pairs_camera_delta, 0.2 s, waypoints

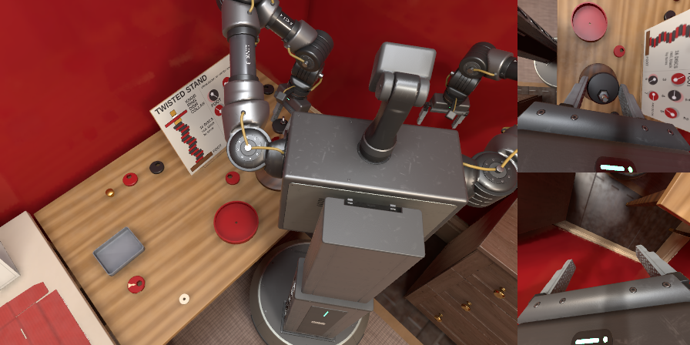R 635 -178 1293, 1 51 86, -99 -13 9, 110. L 70 -153 1158, -33 67 67, -57 -71 43, 55. Base. Camera 1210, -1 -51 -86

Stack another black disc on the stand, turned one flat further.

R: position x=+0 y=+0 z=+0 | L: position x=+1 y=+12 z=+20 rotation rx=+0.1 ry=+0.5 rz=+0.7 grip=-2 | base forward=+0 left=+0 turn_left=+0.0
